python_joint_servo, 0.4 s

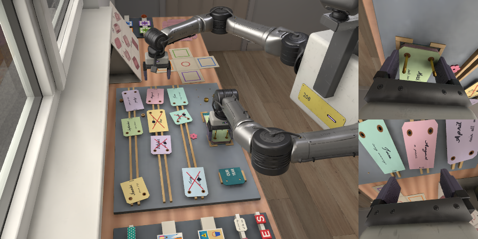R joints 78 75 -80 91 -93 89 -59, 487 -528 114, 0 0 -100, 97 -25 0, 88. L joints 86 -8 -103 95 85 -78 0, 357 -166 39, 0 0 -100, 97 -25 0, 75. Torso joints 296. Base. Camera 862 577 894, -30 -68 -66, -92 38 3
right.servo_j([1.369, 1.306, -1.393, 1.589, -1.625, 1.556, -1.035])
right.gripper.move(0.088)
left.servo_j([1.506, -0.147, -1.800, 1.658, 1.481, -1.358, -0.006])
left.gripper.move(0.075)
torso.move(0.296)
base.move(0.000, 0.000, 0.000)

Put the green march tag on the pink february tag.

left.servo_j([1.502, -0.147, -1.803, 1.656, 1.477, -1.355, -0.007])
left.gripper.move(0.088)
